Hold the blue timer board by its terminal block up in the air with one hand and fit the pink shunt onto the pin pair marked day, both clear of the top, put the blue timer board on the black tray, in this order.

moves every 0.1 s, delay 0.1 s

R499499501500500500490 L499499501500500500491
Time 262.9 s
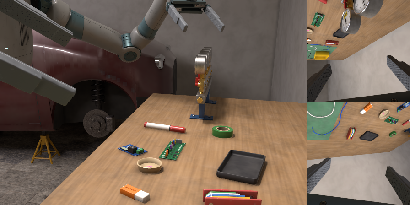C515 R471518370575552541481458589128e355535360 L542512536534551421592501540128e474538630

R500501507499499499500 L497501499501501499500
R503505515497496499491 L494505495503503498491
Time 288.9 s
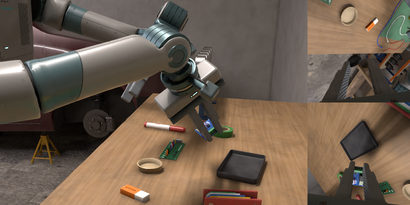C515 R536566435543576549419556483019e427529369 L486549452459568439540453421039e495529573

R528514500501519525500
R524515499500520525500
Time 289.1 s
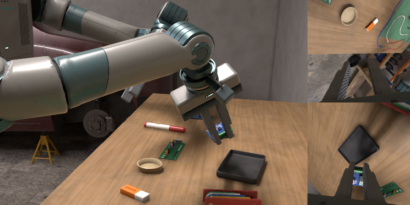C515 R541568435536581546410544493019e435529374 L486549452459568439540453421039e495529573

R521517500500520525500
R517518499499521524500
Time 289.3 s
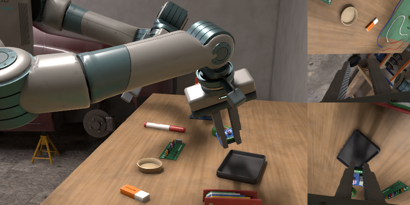C515 R545571434529585544405531503019e443527379 L486549452459568439540453421039e495529573

R513519500498521523500
R509519499497519520500
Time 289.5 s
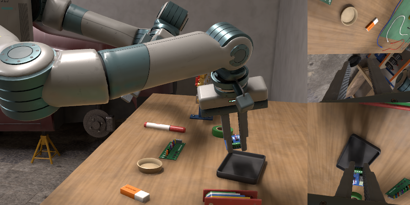C515 R548574434521589541402517514019e450525385 L486549452459568439540453421039e495529573

R506519500497516516500
R504518500497510510500
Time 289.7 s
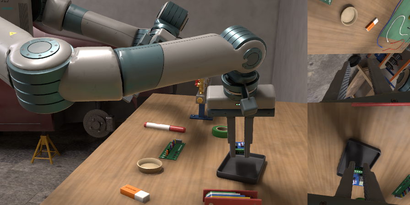C515 R550578434515591538403506525019e455524390 L486549452459568439540453421039e495529573

R502518501
R501512501
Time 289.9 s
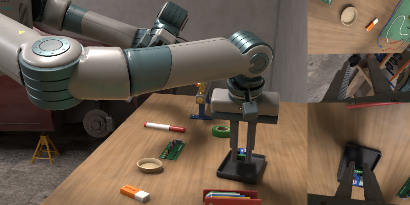C515 R551581433512593536405500530019e458524394 L486549453459568439540453421039e495529573

hold
hold
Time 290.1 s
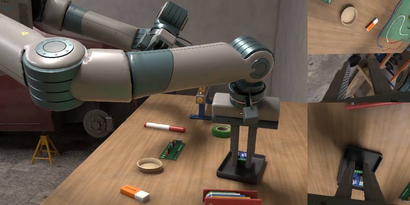C515 R551583434511593535405500531019e459524395 L486549452459568439540453421039e495529573

hold
hold
hold
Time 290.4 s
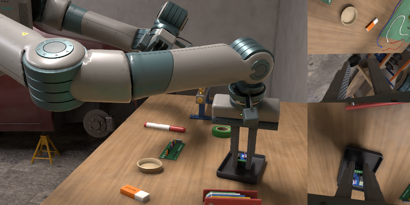C515 R551584434511593535405500531019e459525395 L486549452459568439540453421039e495529573

hold
R498498500
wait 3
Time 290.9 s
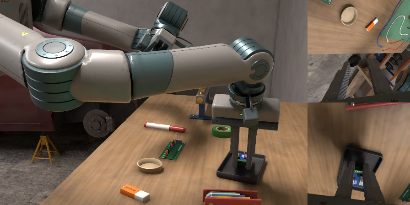C515 R551584433511593535405500531019e459525395 L486549452459568439540453421039e495529573

hold
R499500501
R500501500500501500500
R500503500
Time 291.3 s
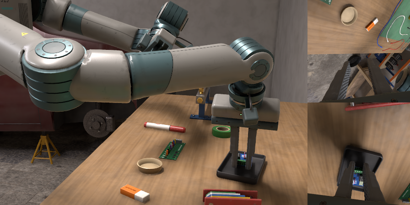C515 R551584433511593535405500531019e459525395 L486549452459568439540453421039e495529573

R500505500
R499506501
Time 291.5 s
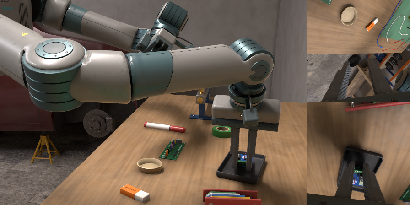C515 R551584433511593535405500531019e459525395 L486549452459568439540453421039e495529573

R499505501
R499504501
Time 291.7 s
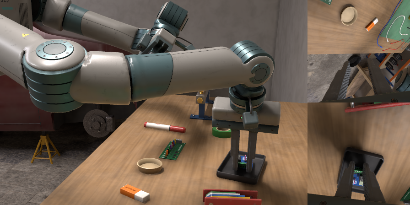C515 R551585433512593535405500532019e459525395 L486549452459568439540453421039e495529573

R499503501
R498503501
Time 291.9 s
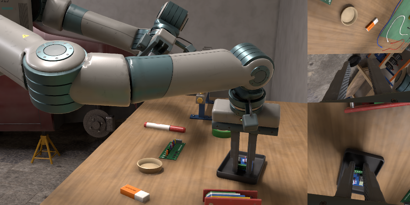C515 R551586433512593535405500532019e459526396 L486549452459568439540453421039e495529573

R498502501
R499501501
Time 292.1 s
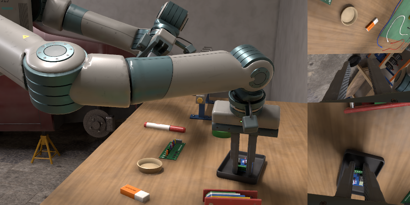C515 R551587433512593535405500532019e459526396 L486549452459568439540453421039e495529573

R499501501
hold
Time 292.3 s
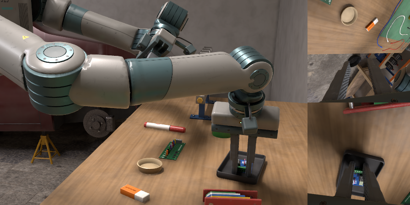C515 R551587433512593535405500532019e458526396 L486549452459568439540453421039e495529573

R499501501
R499502501
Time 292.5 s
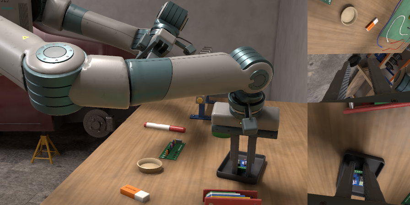C515 R551588433512593535405500532019e458526396 L486549452459568439540453421039e495529573

R499499501
hold
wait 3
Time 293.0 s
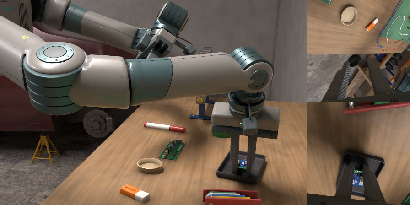C515 R551588433512593535405500532019e459526396 L486549452459568439540453421039e495529573

hold
R499499501500500500510
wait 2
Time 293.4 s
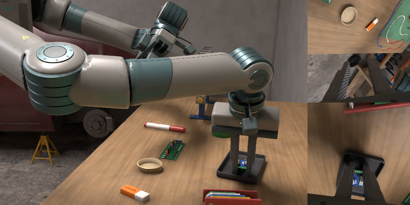C515 R551588433512593535405500532021e459526396 L486549452459568439540453421039e495529573

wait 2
R499495501
R498490501
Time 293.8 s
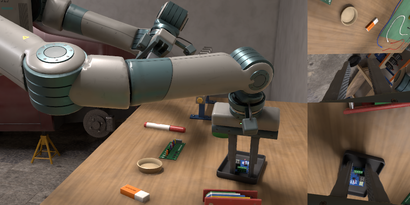C515 R551588433512593535405500532029e459526396 L486549452459568439540453421039e495529573

R498482500
R498474498500500500516
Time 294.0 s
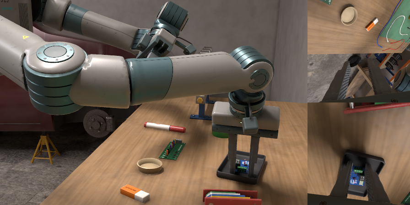C515 R551587433512593535405500532029e459526396 L486549452459568439540453421039e495529573

R497466497
R497459495500500500526
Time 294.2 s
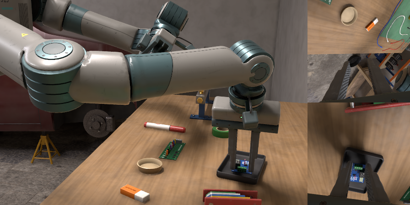C515 R551584433512593535405500532034e459524395 L486549452459568439540453421039e495529573

R496456494
R496457494
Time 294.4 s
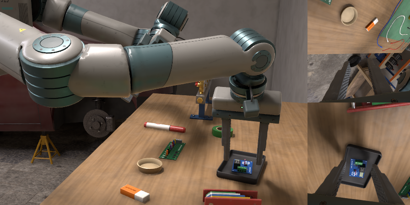C515 R551578432512593535405500532060e458522393 L486549452459568439540453421039e495529573

R497464494
R497472496
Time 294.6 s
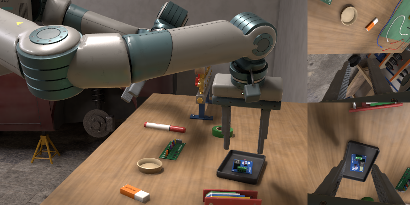C515 R550571431512593535405500532060e458518392 L486549452459568439540453421039e495529573

R498482498
hold
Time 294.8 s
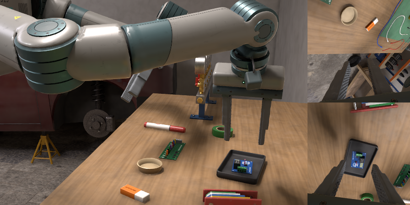C515 R550566429512593535405500532060e458516391 L486549452459568439540453421039e495529573

hold
hold
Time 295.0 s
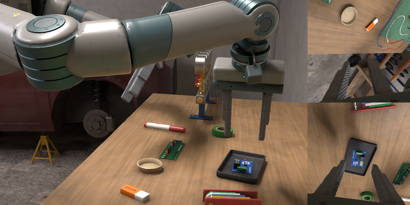C515 R550564429512593535405500532060e459515391 L486549452459568439540453421039e495529573

hold
hold
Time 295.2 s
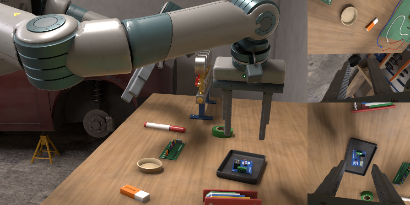C515 R550564429512593535405500532060e459515391 L486549452459568439540453421039e495529573

hold
hold
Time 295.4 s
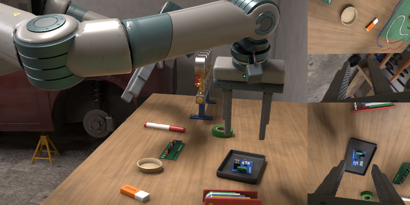C515 R550564429512593535405500532060e459515391 L486549452459568439540453421039e495529573

hold
hold
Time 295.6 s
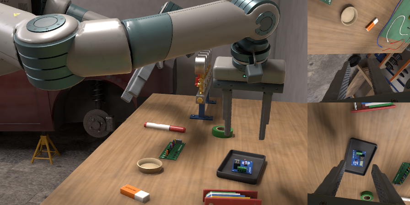C515 R550564429512593535405500532060e459515391 L486549452459568439540453421039e495529573

hold
hold
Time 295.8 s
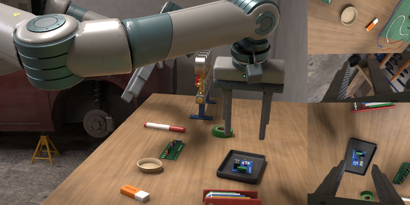C515 R550564429512593535405500532060e459515391 L486549452459568439540453421039e495529573

done
